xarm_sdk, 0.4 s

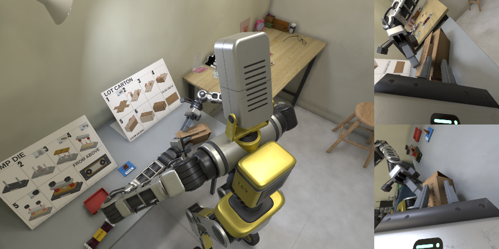R 420 7 67, -32 81 -49, 73 -12 -67, 37. L 340 27 59, 37 -87 -34, -56 9 -83, 24. Base. Camera -273 435 991, 57 -37 -74, -56 -83 -1
right.set_servo_cartesian([420.1, 7.5, 66.5, -126.3, -33.3, 43.4])
right.set_gripper_position(283)
left.set_servo_cartesian([339.6, 27.3, 59.1, -112.4, -26.5, -146.6])
left.set_gripper_position(186)
base.move(0.0, 0.0, 0.0)

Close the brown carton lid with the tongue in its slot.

right.set_servo_cartesian([420.1, 7.5, 62.1, -126.5, -33.3, 43.6])
right.set_gripper_position(282)
left.set_servo_cartesian([343.4, 27.1, 57.5, -113.1, -26.7, -146.3])
left.set_gripper_position(182)
